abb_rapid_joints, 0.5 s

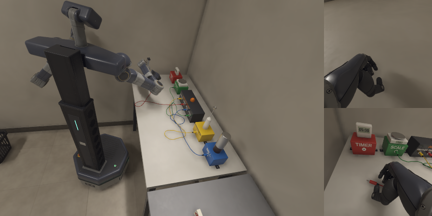R joints 50 59 -83 90 16 -98 129, 563 -334 44, 42 3 -91, 2 -100 -2, 12, tips 17 28 106, 17 67 108, 6 43 74, -10 40 66, -22 39 60. L joints 96 45 -81 134 -18 -22 64, 475 288 384, 99 0 -17, -17 0 -99, 12, tips 17 -28 107, 17 -67 108, 6 -43 74, -10 -40 66, -22 -39 59. Torso joints 573. Base. Camera -741 -602 872, 74 9 -66, 23 -96 14
T_ROB_R: MoveAbsJ [49.8,59.1,-83.2,90.3,16.0,-98.2,129.0], vmax, fine, tool0;
T_ROB_R: g_MoveTo 11.8;
T_ROB_R: Set_thumb [17.5,28.2,106.0];
T_ROB_R: Set_index [17.3,66.6,107.8];
T_ROB_R: Set_middle [5.9,43.3,73.9];
T_ROB_R: Set_ring [-10.3,40.0,66.0];
T_ROB_R: Set_little [-21.7,38.7,59.9];
T_ROB_L: MoveAbsJ [96.4,45.2,-81.2,134.1,-18.3,-21.8,64.0], vmax, fine, tool0;
T_ROB_L: g_MoveTo 11.9;
T_ROB_L: Set_thumb [16.9,-28.1,106.5];
T_ROB_L: Set_index [17.2,-66.8,108.2];
T_ROB_L: Set_middle [5.9,-43.3,73.7];
T_ROB_L: Set_ring [-9.7,-40.3,65.6];
T_ROB_L: Set_little [-21.5,-39.4,59.1];
Set_torso [572.9];
Set_base [0.0,0.0,0.0];

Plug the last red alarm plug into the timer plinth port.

T_ROB_R: MoveAbsJ [52.6,58.2,-85.4,90.0,14.4,-94.8,127.9], vmax, fine, tool0;
T_ROB_R: g_MoveTo 11.7;
T_ROB_R: Set_thumb [17.1,28.3,106.0];
T_ROB_R: Set_index [16.8,66.4,107.3];
T_ROB_R: Set_middle [5.8,43.9,73.5];
T_ROB_R: Set_ring [-10.3,39.9,65.9];
T_ROB_R: Set_little [-21.5,38.6,60.0];
T_ROB_L: MoveAbsJ [96.3,45.2,-81.1,134.1,-18.3,-21.9,64.1], vmax, fine, tool0;
T_ROB_L: g_MoveTo 11.7;
T_ROB_L: Set_thumb [16.1,-28.2,106.5];
T_ROB_L: Set_index [17.2,-66.3,107.7];
T_ROB_L: Set_middle [5.8,-43.5,74.0];
T_ROB_L: Set_ring [-9.7,-40.3,65.8];
T_ROB_L: Set_little [-21.4,-39.3,59.1];
